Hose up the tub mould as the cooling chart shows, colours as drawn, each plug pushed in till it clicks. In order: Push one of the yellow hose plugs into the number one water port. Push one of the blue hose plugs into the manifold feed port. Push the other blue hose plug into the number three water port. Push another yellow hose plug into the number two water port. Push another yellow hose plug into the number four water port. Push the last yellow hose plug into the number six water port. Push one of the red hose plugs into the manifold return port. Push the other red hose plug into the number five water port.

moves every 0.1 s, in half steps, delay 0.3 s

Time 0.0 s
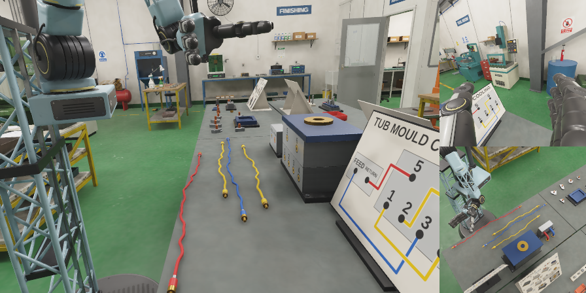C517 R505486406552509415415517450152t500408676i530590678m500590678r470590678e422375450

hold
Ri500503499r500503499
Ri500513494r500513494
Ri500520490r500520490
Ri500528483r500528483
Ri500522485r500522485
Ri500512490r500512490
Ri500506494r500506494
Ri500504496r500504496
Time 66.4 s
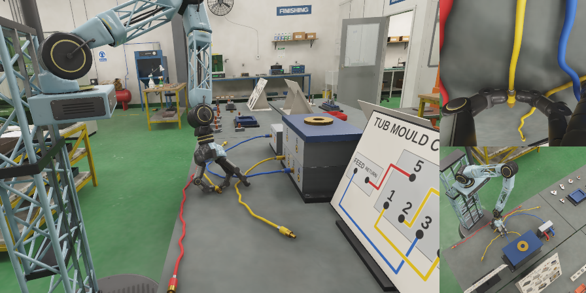C517 R490612483518594471592494538010t500480655i530627655m500513658r470604672e473438543

R502442504490496498500i500492506m500466475r500497501
R512436509490486496500t500521488i500492506
R525436517492474496500i500492506
R533450522494466498500i500492505
R537466522496464498500t500519489i500492505m500468477r500499501
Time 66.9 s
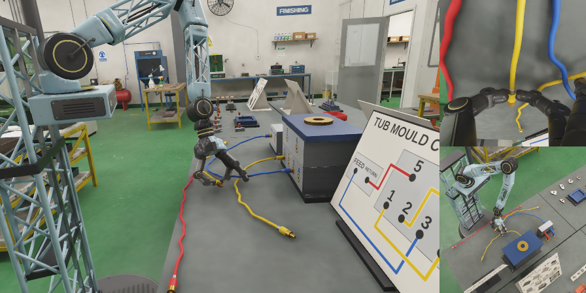C517 R492602483520592468591494540009t500481656i530617663m500514660r470596676e463430549

R539482522498462498500t500521487i500492505m500465474
R539488524498462498500i500492505r500499500e490498508
R537492524500462500500i500492504e496502504
R539496524500462500500i500492504e504500496
R539498522500462500500i500493504e509500488
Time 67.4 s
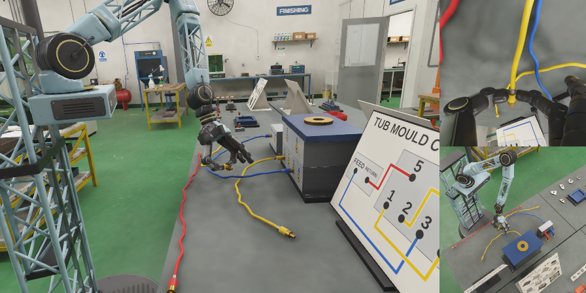C517 R501592489531591473574495567009t500481656i530605671m500514660r470595677e456424552

R539496522502462500500e511498485
R537494524502462500500e513496483
R539496524502462500500e517496479
R541498522500462500500e519496475
R541498522500462500500e521496471
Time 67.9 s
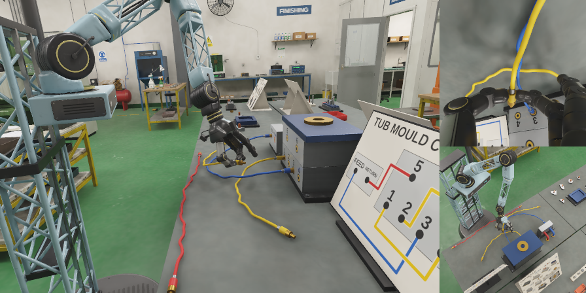C517 R511591496538591485547495588009t500481656i530595676m500514660r470594676e458424550

R545500522502462502500e526496463
R551504522502462504500e534498452
R559514521502464506500e547500436
R567522521502466508500e556502419
R567532513501476512500e562508407
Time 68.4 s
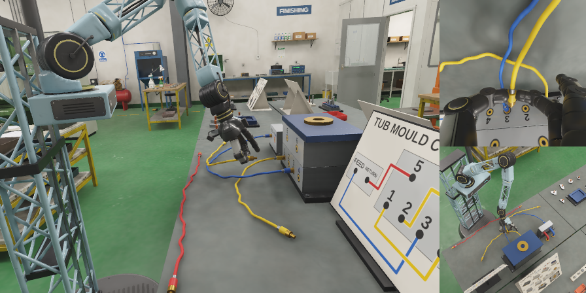C517 R522591503540592499514495599009t500481656i530595677m500514660r470594676e464423542

R560534507501486512500e558514411
R546528502500494510500e546512424
R532522501502496508500e537512434
R518512499e522506455
R508506500500500502500e511502477
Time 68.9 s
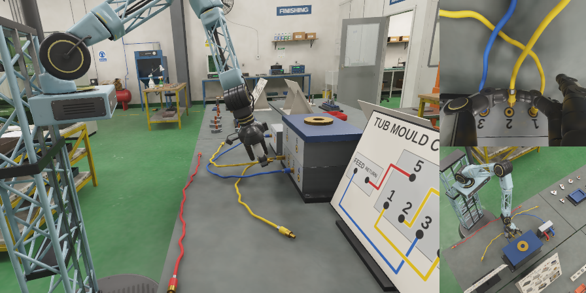C517 R538598507531595507492495600009t500481656i530595677m500514660r470594676e478426522

Rt500520488i500499500m500467475e504500492
Rt500517491i500497501m500471480r500497502
R500500498502500500500t500514493i500494502m500475485r500493503
Rt500511495i500494502m500480489
Rt500510496i500498501m500482490r500498501
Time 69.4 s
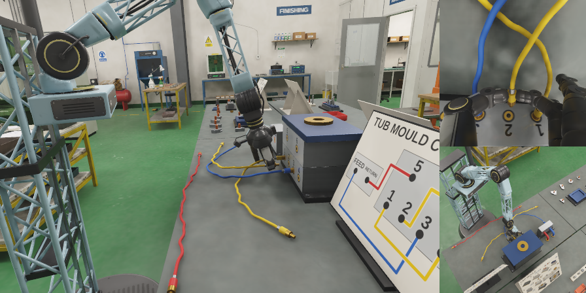C517 R542601507529596507492495600009t500481656i530594677m500514660r470594676e481427516

Ri500502499r500503499
hold
R508496500t500511495i500504498r500504498
R518494499
R524492497
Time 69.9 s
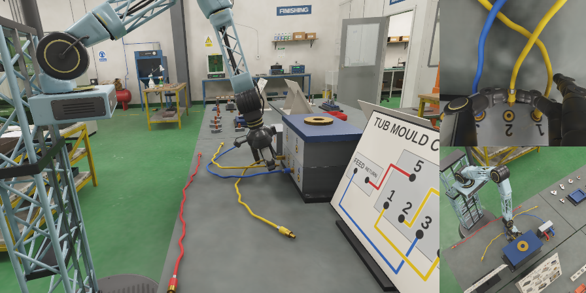C517 R542601507529596508492494599010t500480657i530591678m500514661r470591678e481427515

R526492497500500500500
R526492499e507500476
R524496499e504504496
R518502499e502508508
R514504499t500512494i500501500m500480487r500501500e503510512
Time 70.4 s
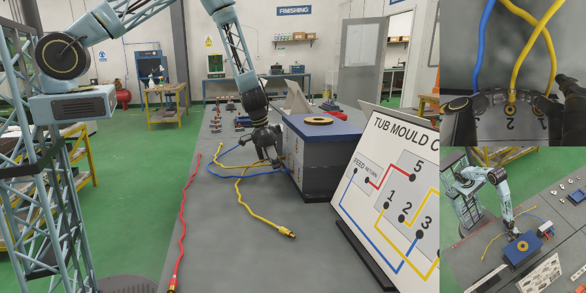C517 R548599507529595508492495600010t500481657i530593677m500514661r470593677e483426507

R510504500m500479487
R510502502t500510495m500481488
R508500502498500498500t500513494m500478486
R508498500t500510495i500499500m500481489r500499500
R510498500500498500500m500481488
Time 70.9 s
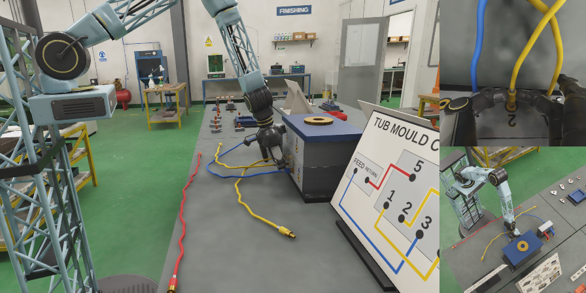C517 R551600507529595508492494599010t500481657i530594676m500514661r470594676e484428509

R512500499t500511494m500479487
R512500499t500514493i500501500m500476484r500501500
R512500499500498500500t500516491m500473481
Rt500518490m500470479
R510500500t500520488m500468475
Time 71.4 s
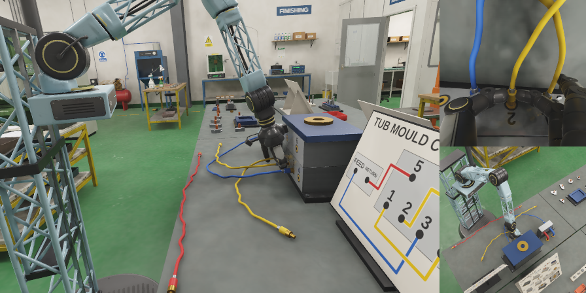C517 R553599507529595508491495599010t500481657i530594676m500514661r470594676e484429510

Rt500521487m500465473
hold
hold
R504500500t500512493m500478487
R500500500t500501499m500497499
R498500500500502498500t500499500m500499500e498498502
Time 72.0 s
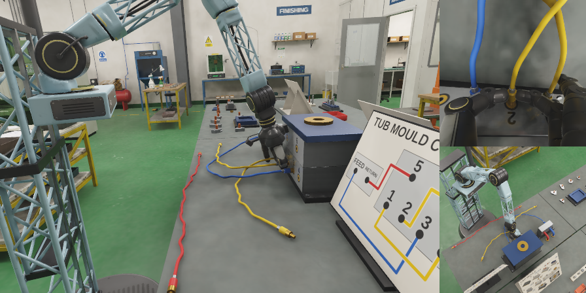C517 R553599507529595508490495599009t500481657i530594676m500514660r470594677e484429510

R498502500m500500499e498500504
R494504502502502496500t500499500m500500499e497502512
R490504502502502492500t500499500e495502522
R492502500502502490500t500496500m500503499e493504530
R492504500500502492500t500495499e490510545
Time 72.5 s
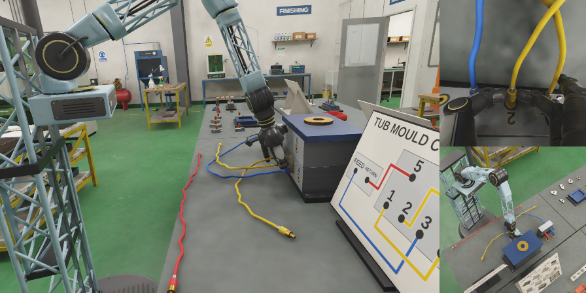C517 R553600507531595508490495599013t500479657i530594676m500516661r470594677e484429511

R490506500500502492500t500497499m500503499e487518559
R492504502500502490500t500499500i500510495m500503500r500510495e481518571
R488502501501504486500t500502501i500519490m500502500r500517491
R486504503501504482500t500503501i500529481m500498500r500529481
R492504500499504486500t500506501m500495500
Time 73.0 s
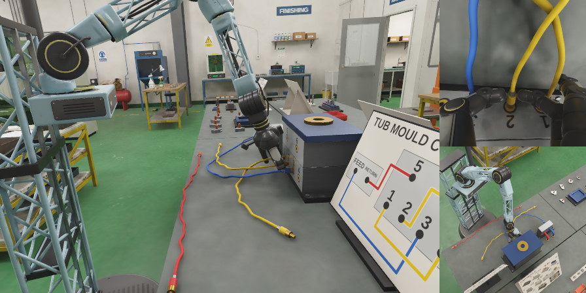C517 R550601507538592508492495600021t500475656i530596676m500519660r470596676e481431522

Ri500512490
R502500498m500495500
R502500498t500504500m500495500
R502500502m500499500
R504500500t500504500
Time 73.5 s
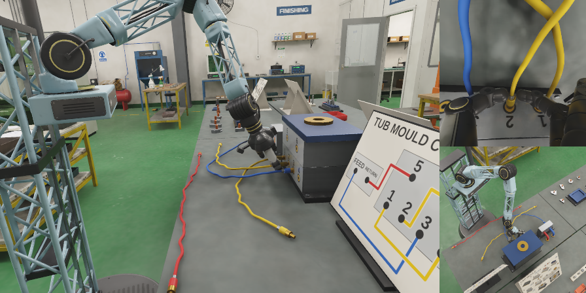C517 R549601507546588508494495600011t500481658i530624658m500516660r470624657e477437536

R508496500t500506496i500498502m500488493r500499501
R510492500t500513490i500494505m500475483r500495504
R514492501t500521485i500493506m500465473r500491507
R520492501i500492506m500466474r500492507
R524494501i500492506r500492506
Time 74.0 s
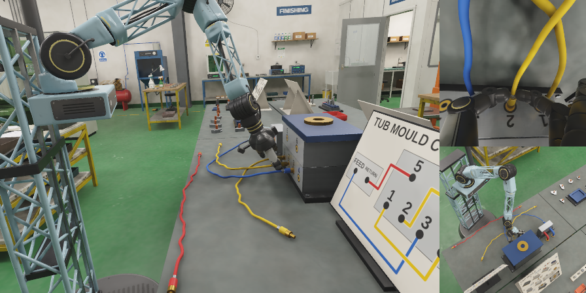C517 R550601507546588507494495600007t500483658i530623659m500513660r470623659e477436535

R526492503i500492506r500492506
R524492503i500492505r500492505
R520490503t500521486i500492505m500466474r500492505
Ri500492505r500492505
Ri500492505r500492505
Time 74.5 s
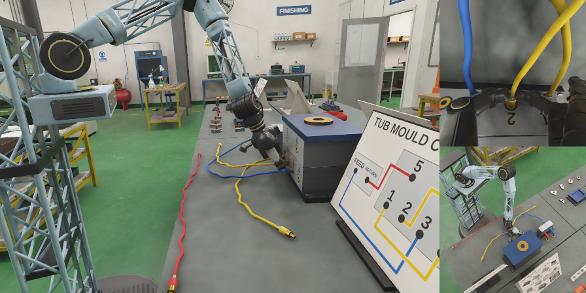C517 R552600507545589507494495600006t500484657i530611668m500513660r470610668e478436533

Ri500492504
hold
R518490503i500498501m500466474r500499500
R508494504t500516490i500506497m500473481r500505497
R498500502t500504496i500516490m500491493r500514491
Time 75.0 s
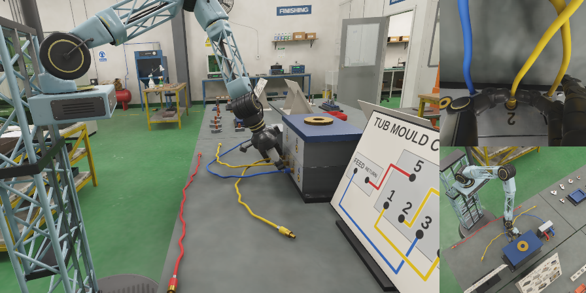C517 R552600507546589507494495600005t500484657i530599675m500512660r470600674e478436533

R494502502t500494500i500519488m500507499r500516490
R494502502t500492501i500516489m500510500r500516489
Rt500492502i500513490m500511501r500513490
R496498500t500499501m500503501r500509492
R490488500t500499500m500502500
